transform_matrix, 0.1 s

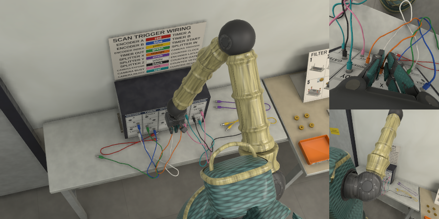R 551 -241 160, 8 -4 -100, 41 91 0, 11. Base. Camera 11 340 1729, 36 -34 -87, -65 -76 3
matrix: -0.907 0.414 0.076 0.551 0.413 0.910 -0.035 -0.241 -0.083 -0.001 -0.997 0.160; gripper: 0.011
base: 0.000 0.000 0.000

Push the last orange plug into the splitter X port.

matrix: -0.907 0.415 0.076 0.556 0.414 0.910 -0.032 -0.247 -0.082 0.002 -0.997 0.160; gripper: 0.001
